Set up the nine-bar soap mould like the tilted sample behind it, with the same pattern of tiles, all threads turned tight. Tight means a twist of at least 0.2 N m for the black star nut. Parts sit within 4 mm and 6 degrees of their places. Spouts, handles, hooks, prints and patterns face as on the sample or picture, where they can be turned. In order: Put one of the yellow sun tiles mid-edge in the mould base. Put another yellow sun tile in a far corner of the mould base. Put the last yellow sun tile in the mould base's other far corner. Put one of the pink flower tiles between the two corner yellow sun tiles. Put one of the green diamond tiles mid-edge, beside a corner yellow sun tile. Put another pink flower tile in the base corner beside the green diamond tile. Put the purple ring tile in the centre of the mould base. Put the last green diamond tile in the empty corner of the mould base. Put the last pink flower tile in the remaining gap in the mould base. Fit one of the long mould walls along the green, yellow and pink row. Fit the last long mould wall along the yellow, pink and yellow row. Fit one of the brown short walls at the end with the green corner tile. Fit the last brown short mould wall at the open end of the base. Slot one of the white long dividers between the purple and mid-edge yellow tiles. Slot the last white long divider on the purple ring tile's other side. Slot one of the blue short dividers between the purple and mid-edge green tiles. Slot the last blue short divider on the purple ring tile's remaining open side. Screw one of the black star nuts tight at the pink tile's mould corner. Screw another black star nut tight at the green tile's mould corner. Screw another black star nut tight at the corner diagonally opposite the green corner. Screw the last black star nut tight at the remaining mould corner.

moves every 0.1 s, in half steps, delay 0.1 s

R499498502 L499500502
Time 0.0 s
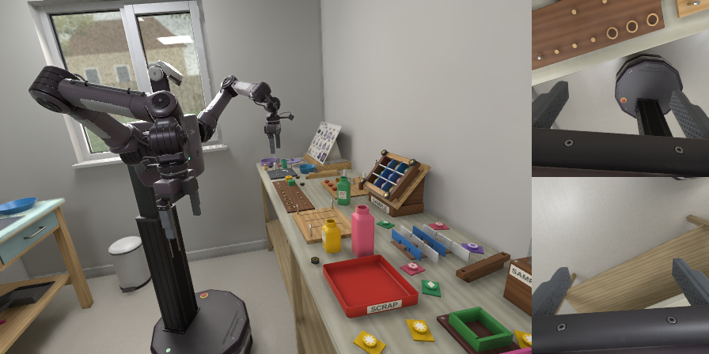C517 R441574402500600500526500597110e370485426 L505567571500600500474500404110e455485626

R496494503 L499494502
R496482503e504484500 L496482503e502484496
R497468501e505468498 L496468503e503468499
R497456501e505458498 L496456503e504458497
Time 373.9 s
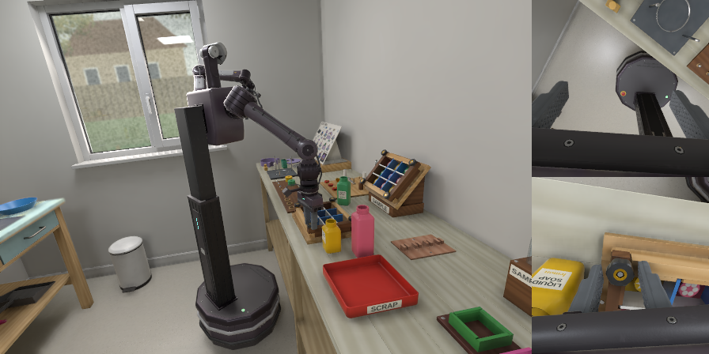C517 R530623477500600500455500589037e476504493 L472539720500600500562500422110e398458711

R497498501500390500500
R498498499500398500480
R498498499500436500500
R497498501501478498500
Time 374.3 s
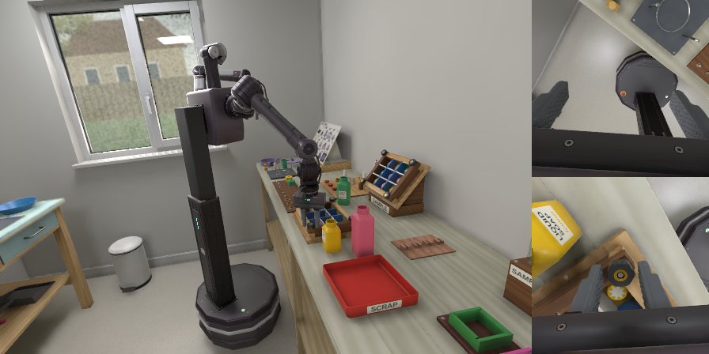C517 R530623477499600500405499532037e483497494 L472539720500600500562500422110e398459710

hold
R498498499500500500500
hold
hold
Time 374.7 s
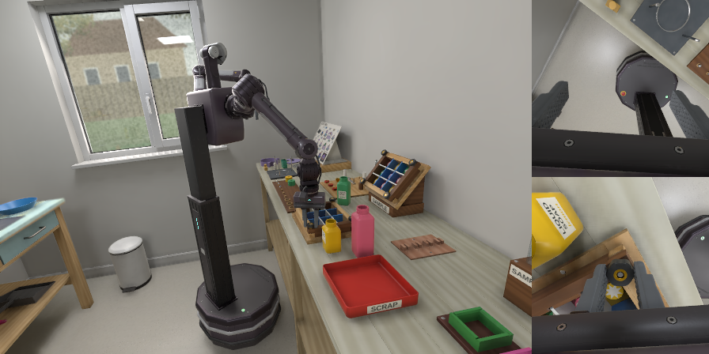C517 R530623477499600500404499528028e484496494 L472539720500600500562500422110e398459710

hold
hold
R498498499500506500500
R498498499500514500500
R498498499500532500500e487516496
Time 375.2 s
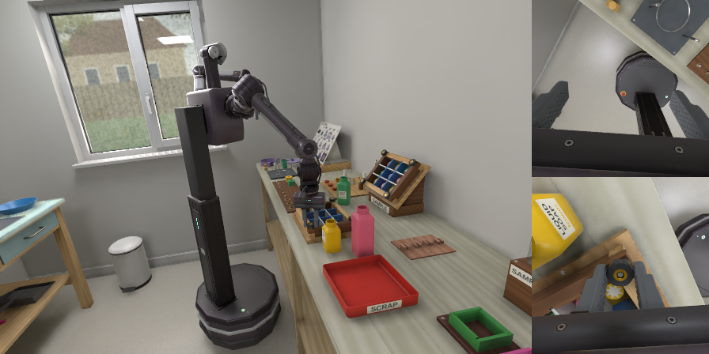C517 R530623477499600500405499531028e484496494 L472539720500600500562500422110e398459710

R498498499500548500500
R498498499500556500500
R498498499500556500500
R498498499500556500500
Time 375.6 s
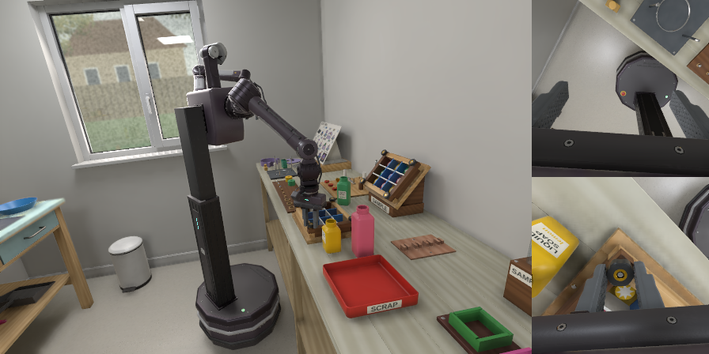C517 R530623477499600500421499562028e481499493 L472539720500600500562500422110e398459710

R497498501500556500500
R497498501498556499500
R497498501498554499500
R497498501498542499500
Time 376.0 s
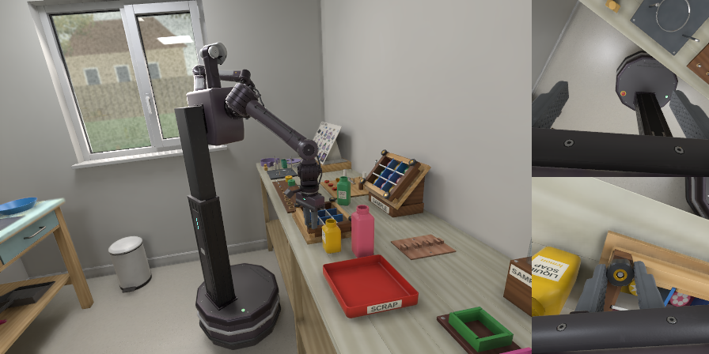C517 R530623477499600500452500588029e478502493 L472539719500600500562500422110e398459710

R497498501500482500500
R497498501502468501500
hold
hold
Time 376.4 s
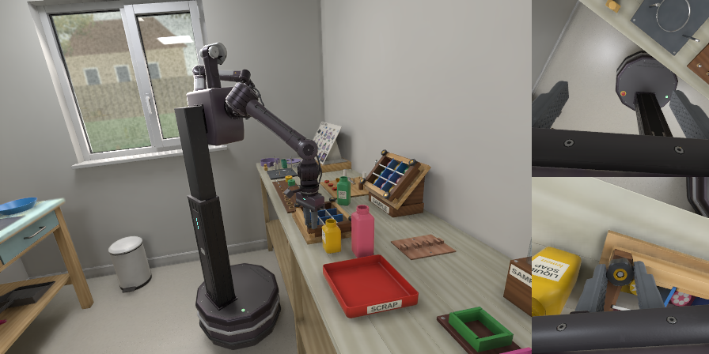C517 R530623477500600500449500586028e478502493 L472540720500600500562500422110e398459710

hold
R496498500500520500500
R496498500500538500500
R496498500500530500500
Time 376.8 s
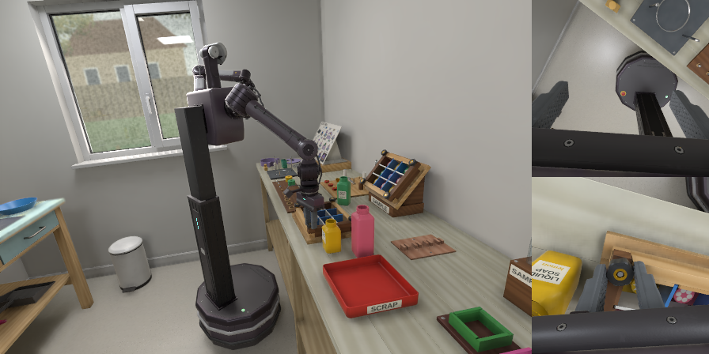C517 R530623477499600500458500591028e477503493 L472539720500600500562500422110e398459710

hold
hold
hold
R497498501500504500513
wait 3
